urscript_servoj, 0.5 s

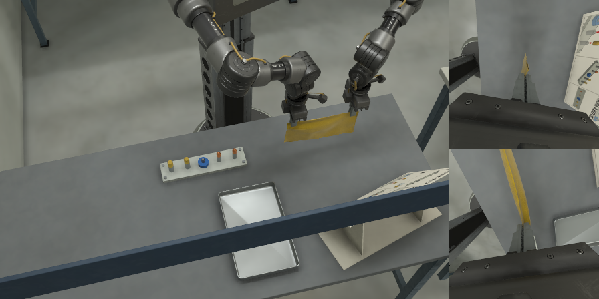R joints 84 7 -110 97 -70 -8 109, 455 -56 211, 0 0 -100, 95 -33 0, 2. L joints 82 18 -106 88 -72 -7 52, 523 146 211, 1 0 -100, 95 -32 1, 2. Torso joints 944. Base. Camera 1291 -765 1690, -49 25 -84, 50 87 -3
servoj([1.4640, 0.1138, -1.9180, 1.6888, -1.2260, -0.1483, 1.9000]) # right
rq_move(250) # right
servoj([1.4382, 0.3146, -1.8460, 1.5438, -1.2508, -0.1252, 0.9034]) # left
rq_move(250) # left
set_torso([0.944])
set_base([0.000, 0.000, 0.0000])

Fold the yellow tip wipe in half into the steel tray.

servoj([1.4870, 0.1148, -1.9189, 1.7080, -1.2277, -0.1325, 1.9088]) # right
rq_move(255) # right
servoj([1.4735, 0.3116, -1.8730, 1.5616, -1.2388, -0.0934, 0.9250]) # left
rq_move(255) # left
set_torso([0.945])
set_base([0.000, 0.000, -0.0007])
